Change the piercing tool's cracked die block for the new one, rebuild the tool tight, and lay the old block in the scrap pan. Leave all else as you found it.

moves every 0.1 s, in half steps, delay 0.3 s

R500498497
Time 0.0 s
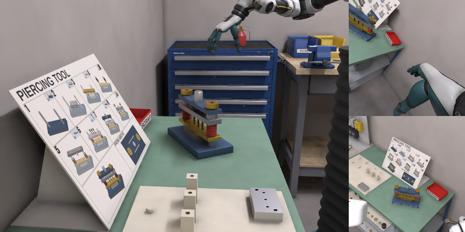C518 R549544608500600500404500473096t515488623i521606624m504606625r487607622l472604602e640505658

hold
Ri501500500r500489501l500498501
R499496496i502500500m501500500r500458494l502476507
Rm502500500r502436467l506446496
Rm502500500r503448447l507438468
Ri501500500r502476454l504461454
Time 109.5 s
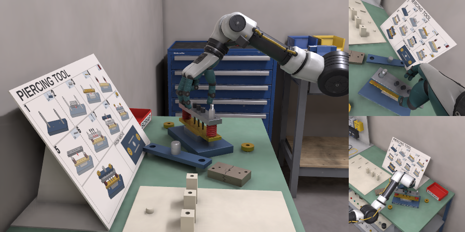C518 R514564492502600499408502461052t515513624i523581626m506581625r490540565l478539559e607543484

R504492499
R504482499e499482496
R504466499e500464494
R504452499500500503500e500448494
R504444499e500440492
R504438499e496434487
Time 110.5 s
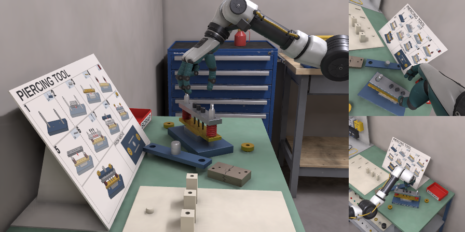C518 R514552492501600499408501461052t515513624i523581626m506581625r490540566l478539559e607531482

R504456499e499446493
R504454499e499446493
R506456497e497446494
R506456497e500446494
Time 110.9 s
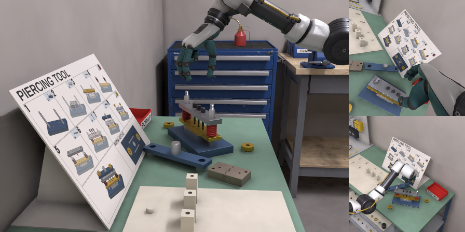C518 R514543492501600499408501461052t515513624i523581626m506581625r490540566l478539559e607520481

R504456499e499444496
R504460499e499446496
R504470499e500456497
R506484497
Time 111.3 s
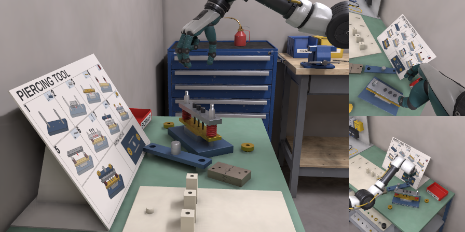C518 R514534492502600499408501461052t515513624i523581626m506581625r490540566l478539559e607510480

hold
hold
hold
hold
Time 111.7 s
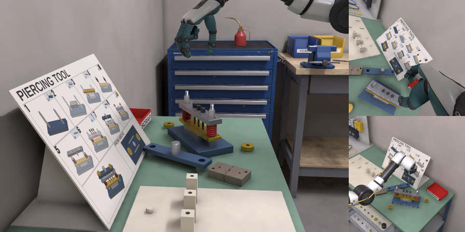C518 R514528492501600499408501461052t515513624i523581626m506581625r490540566l478539559e607502480

hold
B500499501
B499497502
B497494503
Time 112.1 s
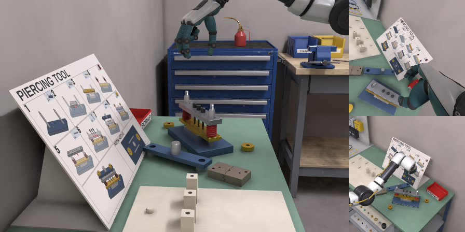C518 R514529492501600499408501461052t515513624i523581626m506581625r490540566l478539559e607503480

R504496501 B496491505
B495488506
B494485508
B493483510
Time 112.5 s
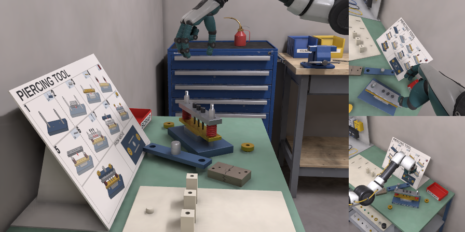C518 R513529492501600500408501461052t515513624i523581626m506581625r490540566l478539559e607503481

B492480511
R504494496501500499500 B491477512
B490475514
B489473515
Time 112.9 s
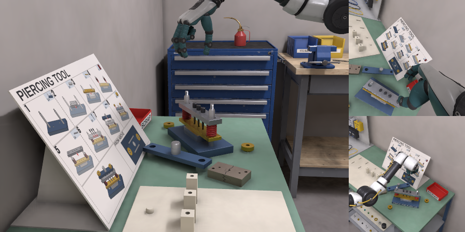C518 R511529495501600499409501459052t515513624i523581626m506581625r490540566l478539559e605502485

B488471516
B488469517
B487466518
B486464519
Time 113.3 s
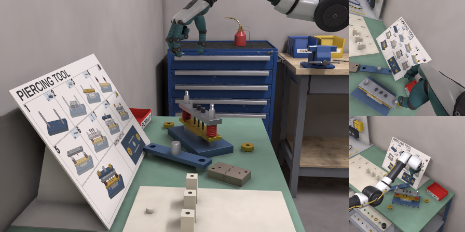C518 R507529498502600500411502455052t515513624i523581626m506581625r490540566l478539559e601502492

B485463521
B485462521
B485461522
B484460522
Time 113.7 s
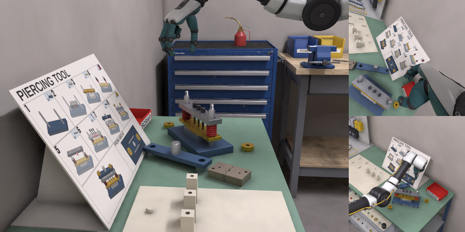C518 R502529503502600500413502450052t515513624i523581626m506581625r490540566l478539559e596502502

B484459522
B484458523
B484458523
B483458523
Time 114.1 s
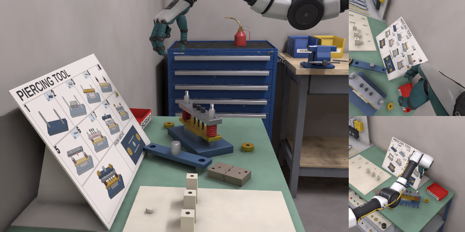C518 R495529508502600500417502445052t515513624i523581626m506581625r490540566l478539559e589502513

B483458523
B483457524
B484458523
B484458523
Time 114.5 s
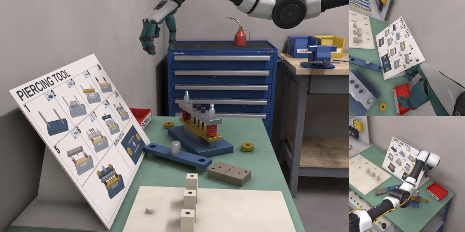C518 R487529513502600500421502439052t515513624i523581626m506581625r490540566l478539559e580502524

B485460522
B485461521
B485462521
B485463520
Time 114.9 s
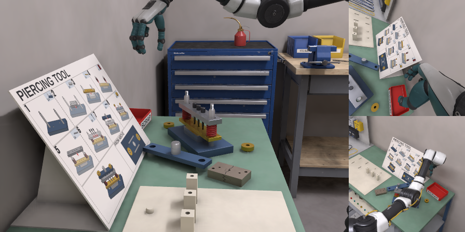C518 R479529517502600501425502433052t515513624i523581626m506581625r490540566l478539559e571502535

B486464520
B487466519
B487468517
B488470516
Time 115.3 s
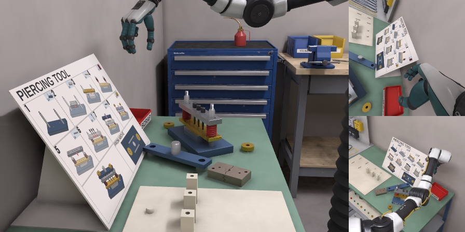C518 R471529520502600501430502429052t515513624i523581626m506581625r490540566l478539559e562502544

B489472516
B490475514
B491478512
B492480511
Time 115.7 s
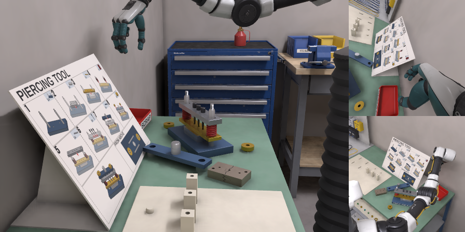C518 R464529523502600501434502425052t515513624i523581626m506581625r490540566l478539559e554502552

B493482510
B494485508
B495488507
B496490505
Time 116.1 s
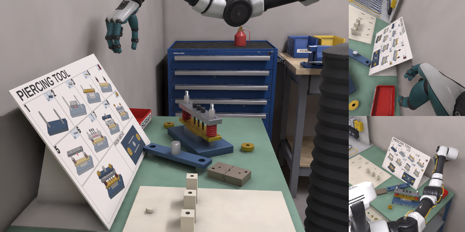C518 R460529524502600501437502422052t515513624i523581626m506581625r490540566l478539559e548502556

B497493504
hold
hold
hold
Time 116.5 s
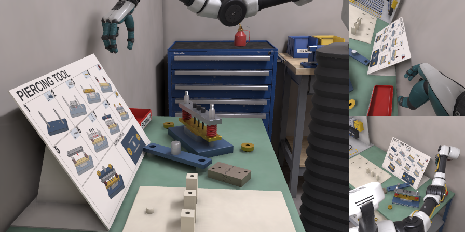C518 R457529525502600501439502421052t515513624i523581626m506581625r490540566l478539559e545502559

hold
hold
hold
R516510485
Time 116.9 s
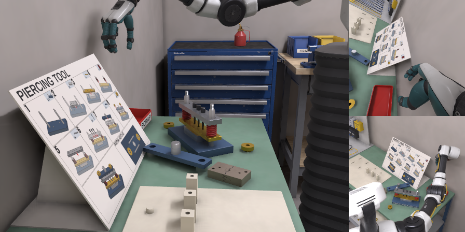C518 R457528525502600501439502421052t515513624i523581626m506581625r490540566l478539559e544502560

R529524463
R541540442
R550548431500498500500
R553554425
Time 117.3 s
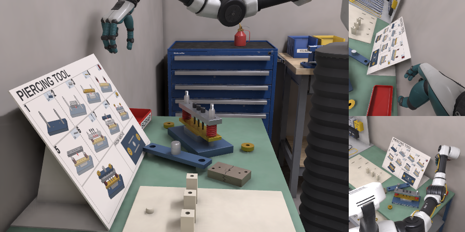C518 R457529524502600501439502421052t515513624i523581626m506581625r490540566l478539559e545503560

R551554424499498501500
R551554427
R551554427
R550552425
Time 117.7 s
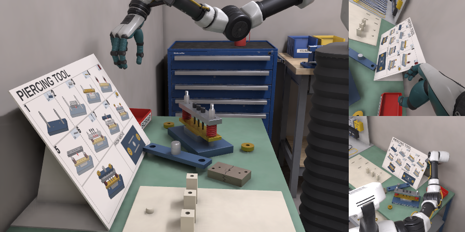C518 R466540510502600501439502420052t515513624i523581626m506581625r490540566l478539559e549515558

R551554424499498501500
R551554427
R551554427
R550554425
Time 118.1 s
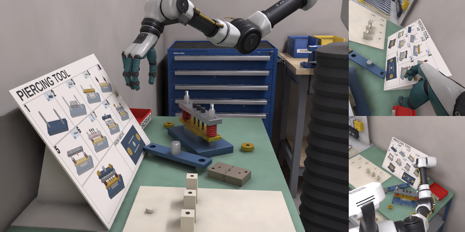C518 R476552494501600501440501420052t515513624i523581626m506581625r490540566l478539559e557525551

R550552425500498500500
R549552427
R549550430499498501500
R543542441
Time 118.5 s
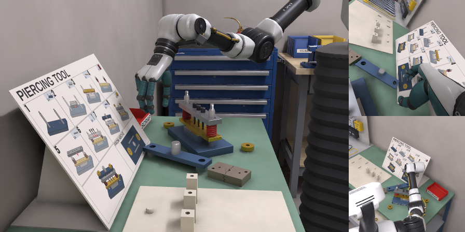C518 R487564478501600500440501420052t515513624i523581626m506581625r490540566l478539559e565531541

R531528458
R517512478
hold
hold
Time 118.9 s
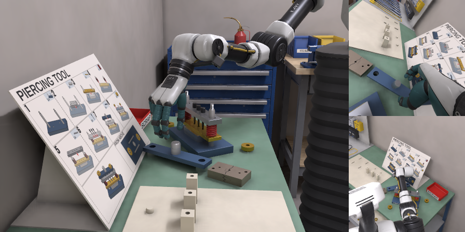C518 R496575464501600500442501419052t515513624i523581626m506581625r490540566l478539559e572533531

hold
hold
hold
R501496501
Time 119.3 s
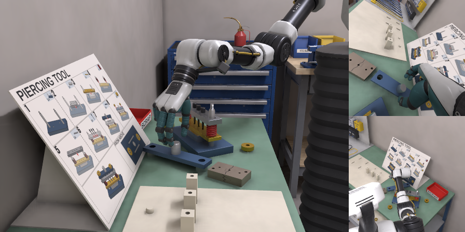C518 R498577461501600500442500419052t515513624i523581626m506581625r490540566l478539559e574533529

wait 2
R503496500
hold
R503500500
R503520500501500501500
R503542500
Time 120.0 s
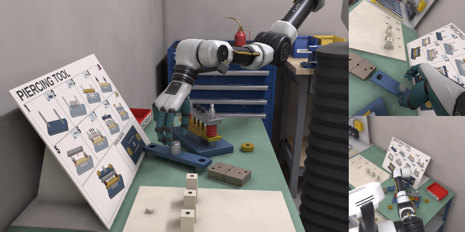C518 R497578461501600500442500419052t515513624i523581626m506581625r490540566l478539559e574532529

R503552500
R503546500
R504526501
R504508501
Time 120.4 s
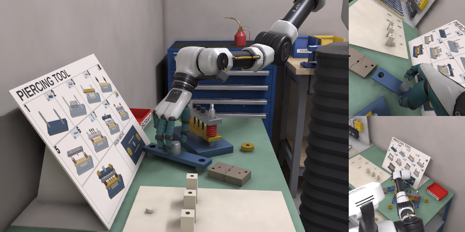C518 R497584461500600500442501419052t515513624i523581626m506581625r490540566l478539559e574532529

hold
hold
Rt500505500i500495500m500495500
hold
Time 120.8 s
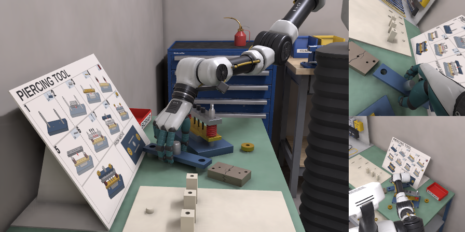C518 R497590461500600500442500419052t515513624i523581626m506581625r490540566l478539559e574532528

Ri500495500m500495500
Rt500504500i500495500m500495500
Ri500495500m500495500
Rt500503500i500495500m500495500
Rt500504500i500499500m500499500
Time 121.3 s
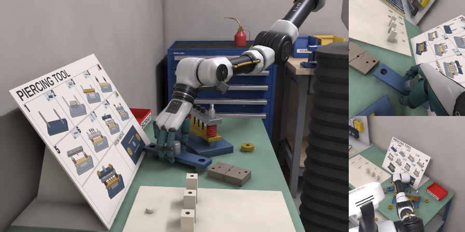C518 R497590461500600500442500419043t515518624i523576626m506576625r490540566l478539559e574532528

Rt500505499i500496499m500497499
Rt501519496i499490498m500491497r500501498l501500498
Rt503531490i498483495m499484494r500500497
Rt503533489i498482495m499483494l501501497
Rt503534489i498481495m499482494r500500497
Rr500500497l500500498
R503492503l500500498
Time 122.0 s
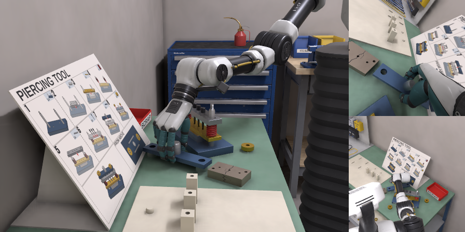C518 R497590461500600500442500419034t515522624i523571625m506571625r490540564l479539557e574532528

R503482503t504534488r500500497l500500498
R503466503
R504432504r500501497l500501498
R508400509
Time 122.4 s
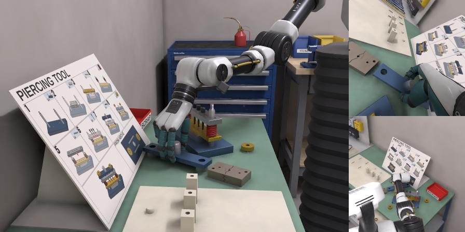C518 R497589461500600501442501419034t515522624i523571625m506571625r490540561l479540555e574532528

R515388521499502501500
R520400531500506500500t503534488m500483493r500501499l500501498
R524418538500518500500
R525432543500530500500
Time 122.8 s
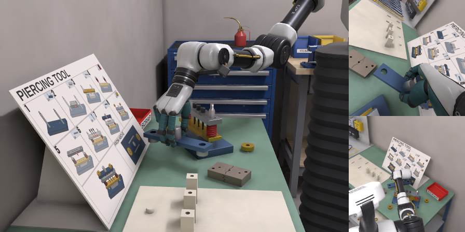C518 R498577463500600500441500419034t515522624i523571626m506571626r490541558l478541553e575534531

R531438554501536499500r499501499
R536436565501538499500
R542436574501538499500
R542438574500538500500
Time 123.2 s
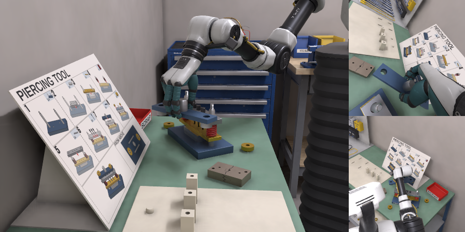C518 R503562471500600500430500429034t515522624i523571626m506571626r490542557l478542551e577540536

R536448563500536500500
R528464548501530499500
R521490533501518499500
R513510521
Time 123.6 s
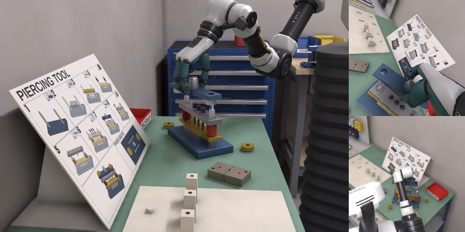C518 R511551486500600500413500451034t515522624i523571626m506571626r490542556l478542551e580546543

R507510513
R504498504
hold
hold
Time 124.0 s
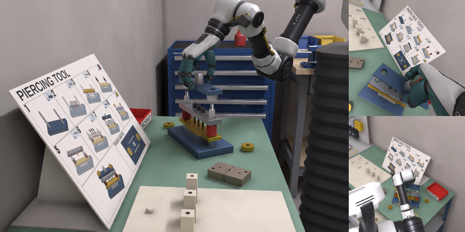C518 R514552492501600500408501461034t515522624i523571626m506571626r490542556l478542551e583549547

hold
R503502500503500500500
R501514499
R501522499503498500500
R503522500
